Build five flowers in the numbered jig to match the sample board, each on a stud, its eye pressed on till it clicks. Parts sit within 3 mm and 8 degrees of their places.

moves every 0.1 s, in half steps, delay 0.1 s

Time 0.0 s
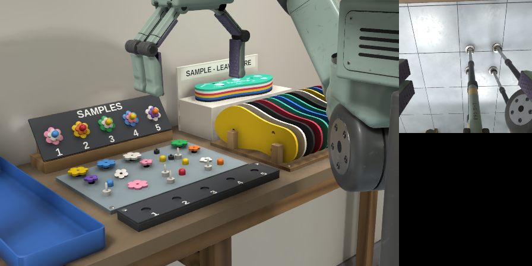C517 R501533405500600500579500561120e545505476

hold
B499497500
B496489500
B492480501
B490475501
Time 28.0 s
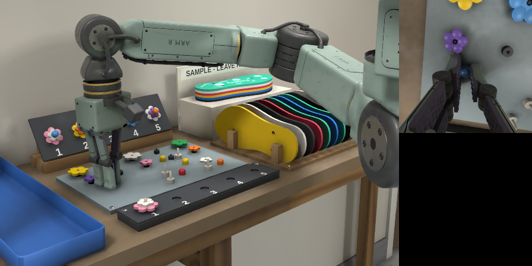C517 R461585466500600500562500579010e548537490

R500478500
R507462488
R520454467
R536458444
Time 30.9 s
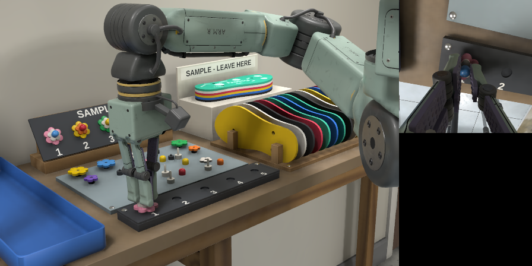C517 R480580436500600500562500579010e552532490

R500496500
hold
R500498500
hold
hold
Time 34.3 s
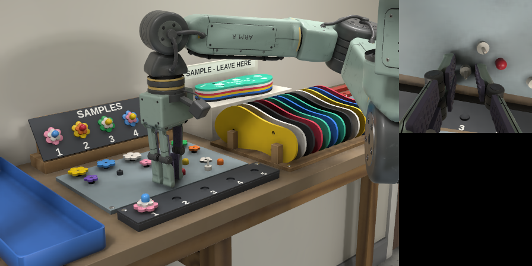C517 R488585468500600500562500579023e574535492

R500500500500500500485
hold
hold
hold
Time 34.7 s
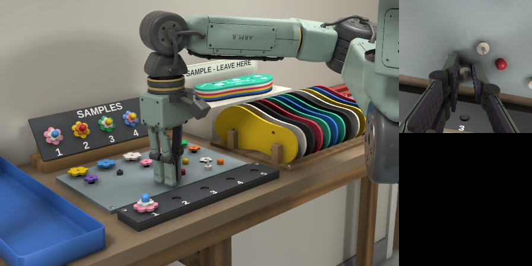C517 R488585468500600500562500579013e574535492

hold
hold
R500498500500500500496
R500484500
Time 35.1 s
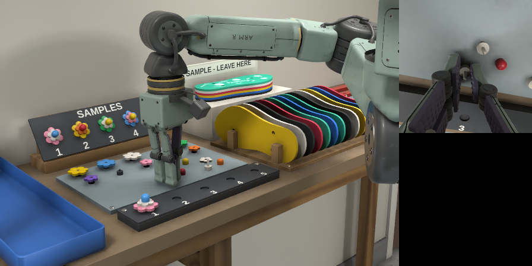C517 R488585468500600500562500579011e574535492

R502472496
R504464474
R507466449
R507476427
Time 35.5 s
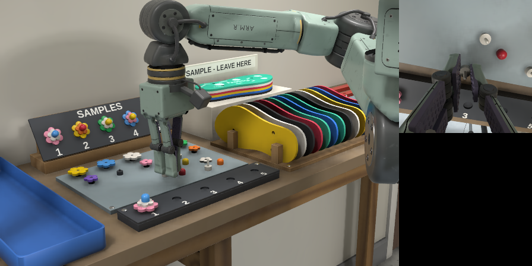C517 R489579464500600500562500579011e574533491

R509490417
R510502429
R509506445
R504504472
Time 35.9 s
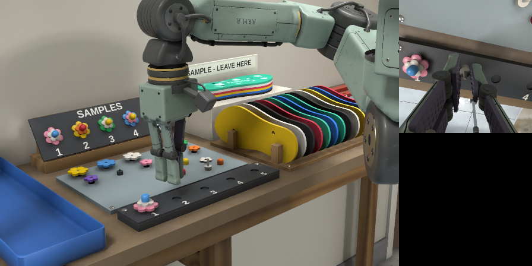C517 R491577449500600501562500579011e570529491

R501502490
hold
hold
R504514496
R506526494
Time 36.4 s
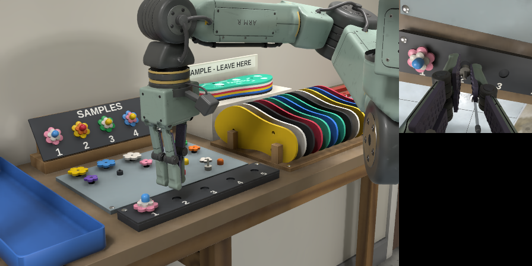C517 R491578447500600500562500579011e569529491

R506528494
R502520498
R500512500
R500508500
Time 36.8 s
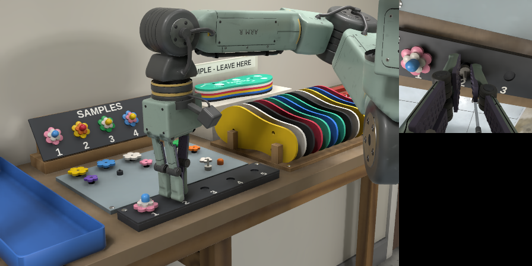C517 R492583446500600500562500579011e569531491

R500506500
hold
hold
R500502500500500500510
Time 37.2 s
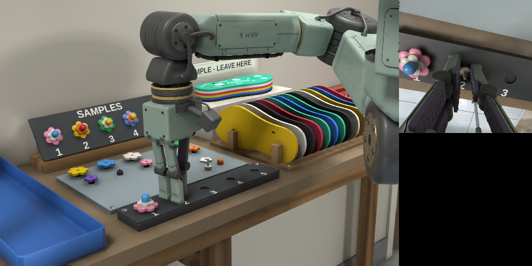C517 R492584446500600500562500579011e569531491

hold
hold
hold
hold
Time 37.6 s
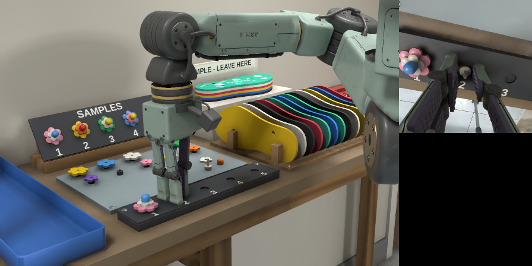C517 R492583446500600500562500579021e569531491

hold
R500494500
R500480500
R487470509500500500523
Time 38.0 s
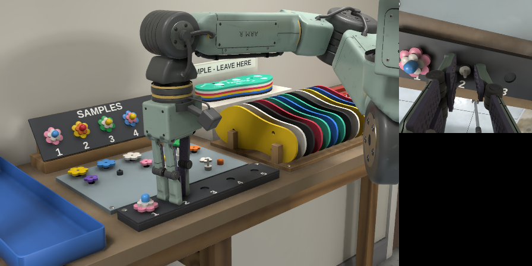C517 R492583446500600500562500579021e569531491

R464470526
R437478544
R419486555
R412490562
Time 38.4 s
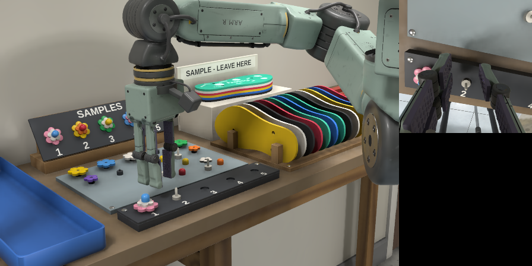C517 R483577452500600499562500579038e565529491

R408494566502502500500
R410498566
R408500566
R410502564
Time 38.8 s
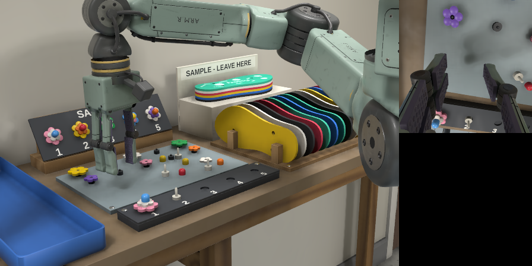C517 R464576465501600499563500578044e551529489

R414504562
R425504553
R443506542
R464506526
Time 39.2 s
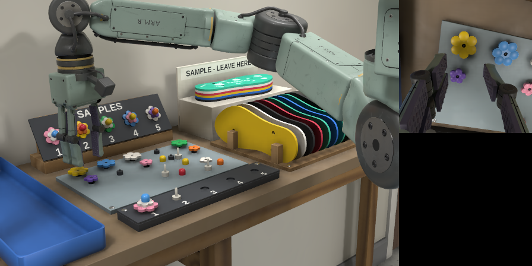C517 R448577477501600499563500578044e537531485

R485504511
hold
hold
R500500500500502502500
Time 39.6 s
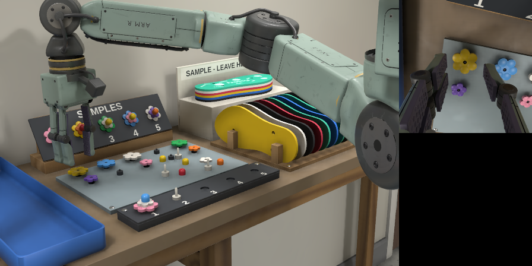C517 R445577479501600500563500578044e533531484

hold
hold
R498518500
R498534500
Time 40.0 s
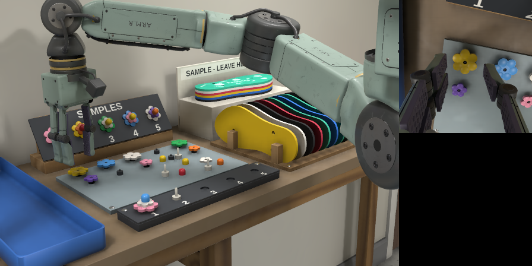C517 R444577479500600500563500578044e534531484

R500536500
R500522500
R500510502
hold
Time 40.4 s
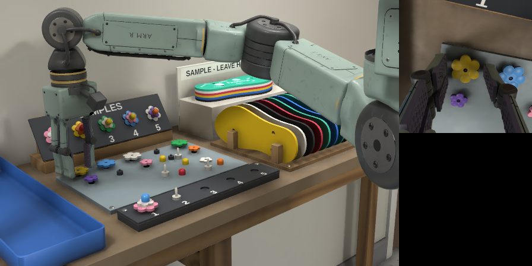C517 R444584479500600500563500578044e534534485

hold
R500500500500500500482
hold
hold
hold
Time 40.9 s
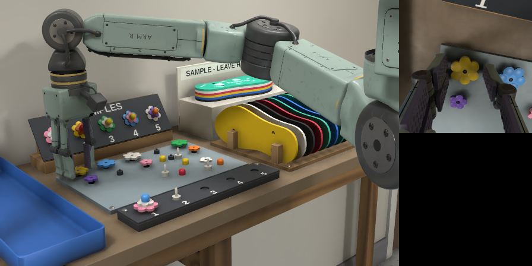C517 R444584480500600500563500578041e534534485

hold
hold
hold
hold
